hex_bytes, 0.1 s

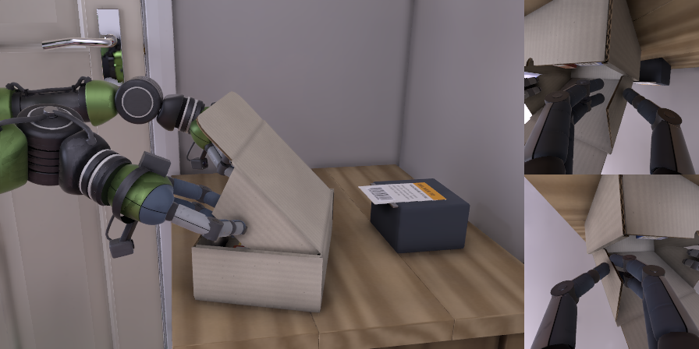R -34 270 599, 86 43 26, -29 0 96, 0, tips 0 -10 143, 12 6 146, -12 4 142. L 2 271 807, 71 44 -55, 62 -1 79, 26, tips 0 25 146, 12 -19 147, -12 -17 146. Base. Camera 377, 0 33 95, 100 0 0

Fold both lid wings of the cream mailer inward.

800800800800800800FFF800800800800800800800800800800800800800800800D218007ED808800800800800800800800800800
